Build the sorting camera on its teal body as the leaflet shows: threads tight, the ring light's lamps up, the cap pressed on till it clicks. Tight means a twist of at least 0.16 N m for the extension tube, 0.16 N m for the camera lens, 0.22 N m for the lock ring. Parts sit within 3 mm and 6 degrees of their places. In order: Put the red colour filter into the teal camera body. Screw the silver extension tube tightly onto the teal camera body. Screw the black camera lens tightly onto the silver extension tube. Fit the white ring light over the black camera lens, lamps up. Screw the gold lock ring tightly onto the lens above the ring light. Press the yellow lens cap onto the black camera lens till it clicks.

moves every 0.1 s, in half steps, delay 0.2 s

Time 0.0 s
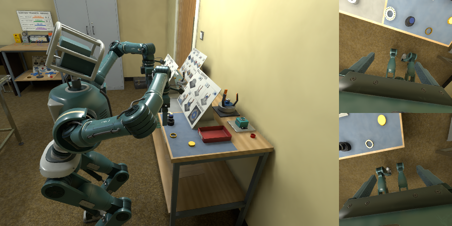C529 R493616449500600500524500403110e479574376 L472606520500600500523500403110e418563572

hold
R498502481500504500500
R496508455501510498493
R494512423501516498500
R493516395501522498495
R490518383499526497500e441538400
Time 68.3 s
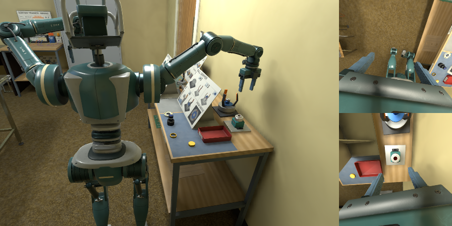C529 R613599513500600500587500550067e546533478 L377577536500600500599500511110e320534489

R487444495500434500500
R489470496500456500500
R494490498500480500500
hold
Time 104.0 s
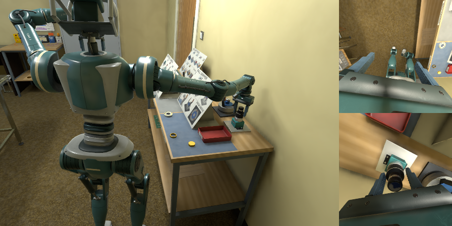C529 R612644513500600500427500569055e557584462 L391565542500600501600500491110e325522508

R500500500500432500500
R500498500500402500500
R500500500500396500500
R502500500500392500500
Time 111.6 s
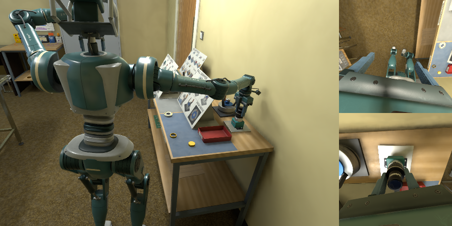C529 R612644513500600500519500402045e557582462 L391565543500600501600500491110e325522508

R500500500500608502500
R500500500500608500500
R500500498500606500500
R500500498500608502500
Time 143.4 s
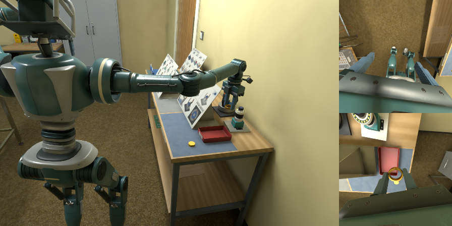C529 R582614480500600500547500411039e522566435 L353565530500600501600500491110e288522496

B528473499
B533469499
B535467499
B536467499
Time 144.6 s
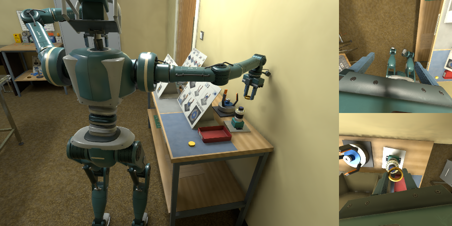C529 R620615513500600500546500411039e560566468 L392565564500600500600500490110e326522530

hold
hold
hold
hold
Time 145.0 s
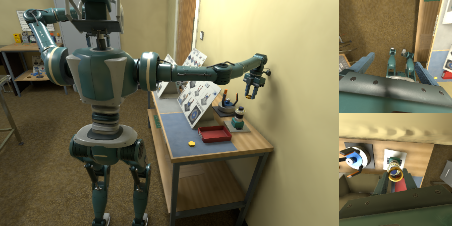C529 R621614513500600500546500411039e560566468 L392565565500600501600500490110e326522530

hold
R494524501500502500500
R489548505500506500500
R489550505500506500500
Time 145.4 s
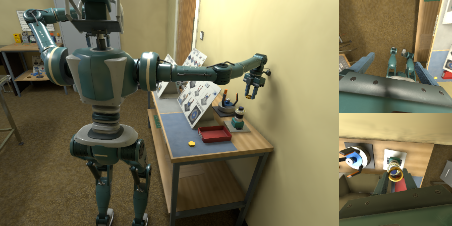C529 R621615513500600500546500411039e560565468 L392565565500600501600500490110e326522530

R489540505500504500500
R494526503502504500500
R498512502
R500504500500500500500
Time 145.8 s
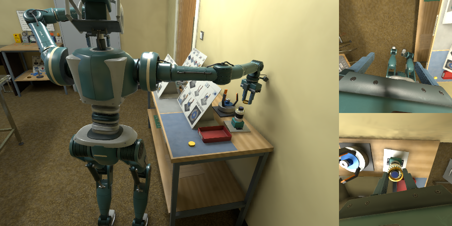C529 R618625514500600500542500409039e560565466 L392565565500600501600500490110e326522530

R500500500
hold
hold
hold
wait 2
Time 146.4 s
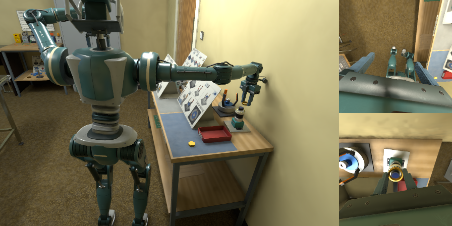C529 R618626514500600500542500409039e560565466 L392565565500600501600500490110e326522530

R498500500
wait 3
R484510498
R470520496
R475522494
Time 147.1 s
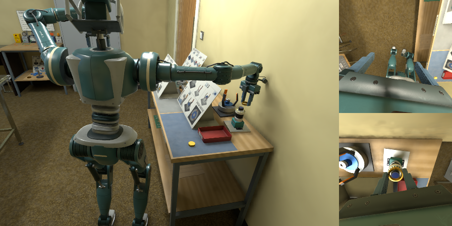C529 R618626514500600500542500409039e560564464 L392565565500600501600500490110e326522530

R484520498
R492516499
R498510500
R500510500
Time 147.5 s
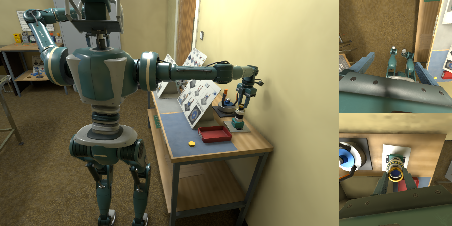C529 R613631513500600500542500409039e559562461 L392565565500600501600500490110e326522530

R500516500
R500524500
R500526500
R498514500
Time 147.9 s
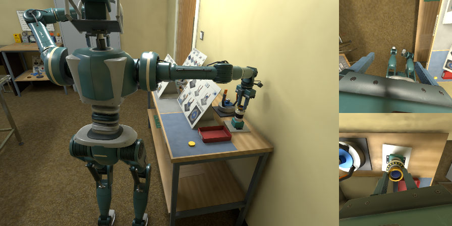C529 R613634513500600500542500409039e560563462 L392565565500600501600500490110e326522530

R498506500
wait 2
R498502500
R498502500500500500513
hold
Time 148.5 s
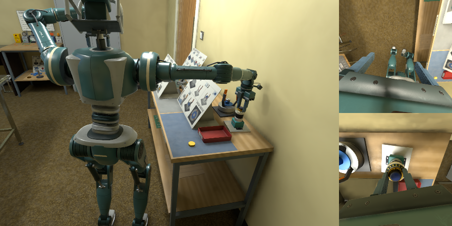C529 R613636513500600500542500409039e560563462 L392565565500600501600500490110e326522530

hold
R500498500
hold
R498498498500494500500
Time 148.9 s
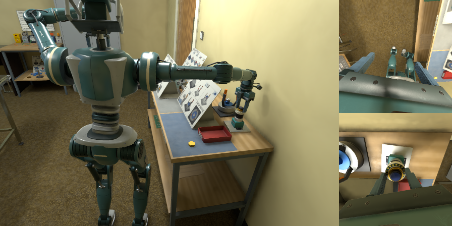C529 R613636513500600500542500409052e560563462 L392565565500600501600500490110e326522530

R498496498500488500460
R498498500500490500460
R498500500500496500460
R500500500500500500460
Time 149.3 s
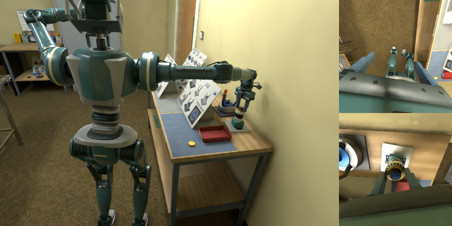C529 R612635513500600500547500412041e560563462 L392565565500600501600500490110e326522530

hold
hold
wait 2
R500502500500548500500
R500504500500598500500
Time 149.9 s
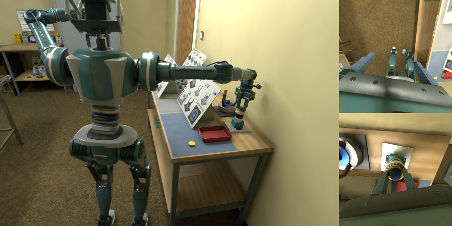C529 R612635513500600500547500412039e559562462 L392565565500600501600500490110e326522530

R500504500500614502500
R500504500500614502500
R500504498500618502500
R500504498500616502500
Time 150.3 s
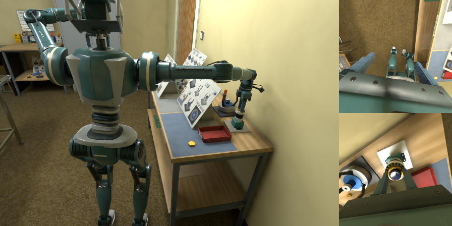C529 R612635513500600500470500405039e560562462 L392565565500600501600500490110e326522530

R500504498498616502500e500506500
R498502498498618502500
R498502498500616502500
R499502496500616502500
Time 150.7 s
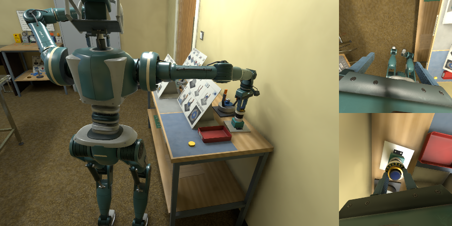C529 R612635513501600500407501463039e560562462 L392565565500600501600500490110e326522530

R499502496499616504500
R496502497499616504500
R496502497499616504500
R496502497499616504500
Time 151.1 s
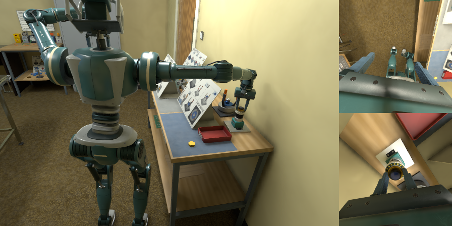C529 R613636513501600500412501547039e560562462 L392565565500600501600500490110e326522530

R496502497499614504500e502506502
R496502497502616502500
R496502499502616502500
R496502499502614502500
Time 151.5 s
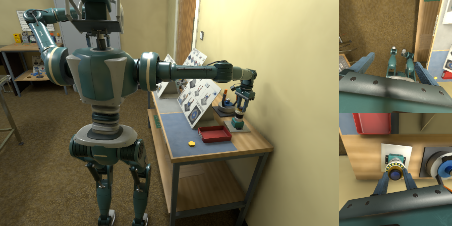C529 R613636513501600500481500598039e560562462 L392565565500600501600500490110e326522530

R496502499502614502500
R496502499502616502500
R496502501502616502500
R496502501502616502500e502506498
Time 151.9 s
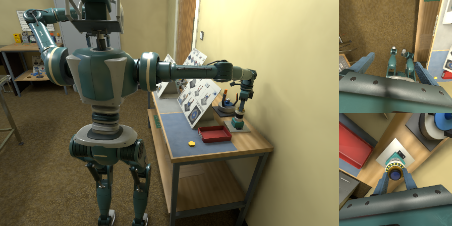C529 R613636513500600500563500578039e560561462 L392565565500600501600500490110e326522530

R496502501502616502500
R498502502500614502500
R498502502500614502500
R498500502500608500500
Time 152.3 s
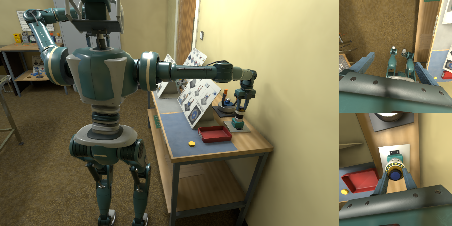C529 R612636513500600500600500501039e560562462 L392565565500600501600500490110e326522530

R498500502500566500500
R500500502502522502500
hold
hold
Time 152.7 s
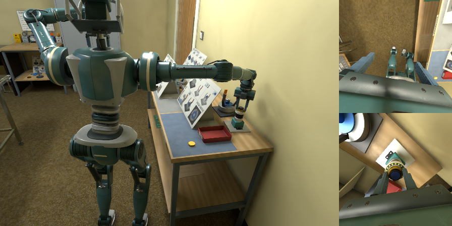C529 R612636513500600500587500452039e560561462 L392565565500600501600500490110e326522530

R500500502502500500510
hold
hold
R500500498
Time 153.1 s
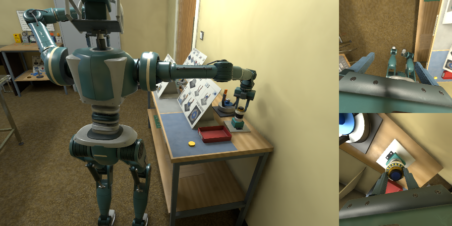C529 R612636513500600500587500451049e560561462 L392565565500600501600500490110e326522530

R500500498500494500500
R500500500500454500500
R500500500498414500500
R500502500498396500500
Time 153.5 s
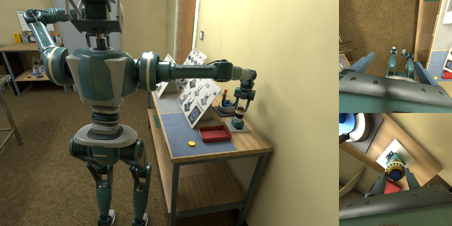C529 R612636513500600501593500465049e559561462 L392565565500600501600500490110e326522530

R500502500500392500500
R500500500500390500500
R500500500500392498500
R500500500500392498500
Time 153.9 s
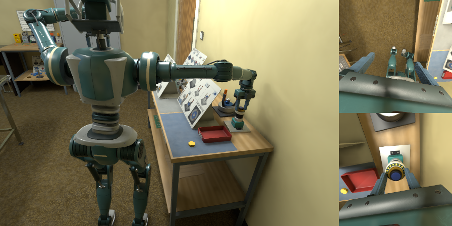C529 R612636513500600500590500543049e560561463 L392565565500600501600500490110e326522530

R500500498500392500500
R500500500500390500500e500506498
R498500500500392500500
R500500500500394500500
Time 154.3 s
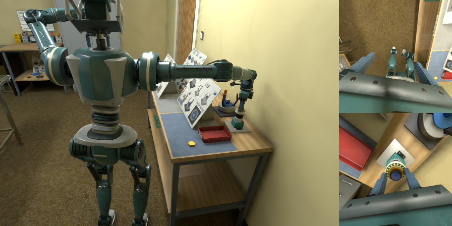C529 R612636513500600500529500596049e560562462 L392565565500600501600500490110e326522530

R500500500500392498500
R500500500500392498500
R500500500500392500500
R500500500500392500500
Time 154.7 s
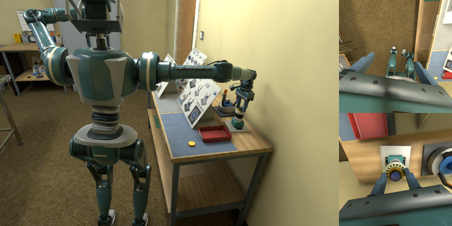C529 R612636513500600500450500587049e560562462 L392565565500600501600500490110e326522530

R500500500500392500500
R500500500500392500500
R500500500500392500500e500506498
R500500500500392500500
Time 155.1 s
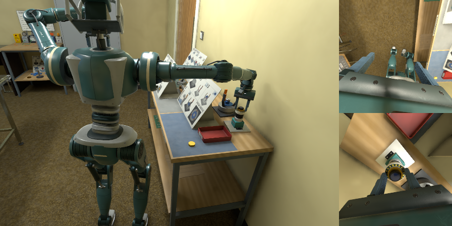C529 R612636513500600500401500512049e560562462 L392565565500600501600500490110e326522530

R500500500500390500500
R500500500500392500500
R500500500502392500500
R500500500502392500500
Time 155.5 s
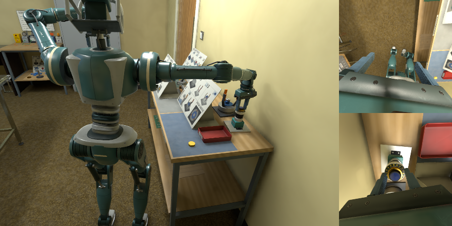C529 R612636513500600499418499443049e560562462 L392565565500600501600500490110e326522530

R500500500500392498500
R500500500500392498500
R500500500500392500500
R500500500500392500500e500506498
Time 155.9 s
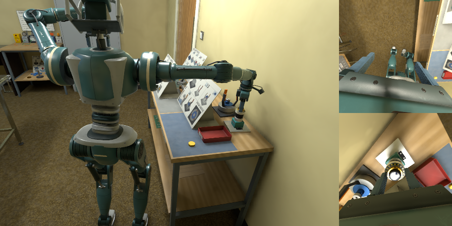C529 R612636513500600500486500401049e560562462 L392565565500600501600500490110e326522530

R500502500500400500460
R500500500500438500460
R500500500500478500460
R500500500500496500460
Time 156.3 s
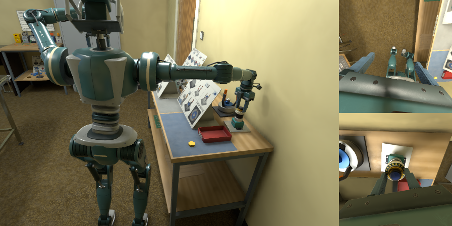C529 R612636513500600500551500414040e560563462 L392565565500600501600500490110e326522530

R500500500500508500500
R500500500500546500500
R500500500500586500500
R500500500500604500500
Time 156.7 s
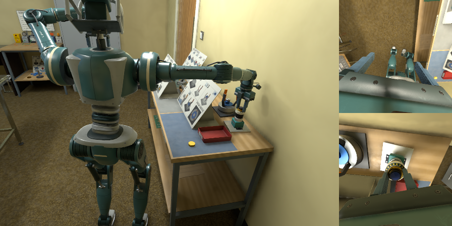C529 R612636513500600500539500408039e560563462 L392565565500600501600500490110e326522530

R500500500500608500500
R500500498500608502500
R500500498500610502500
R500500498498608502500e500506500
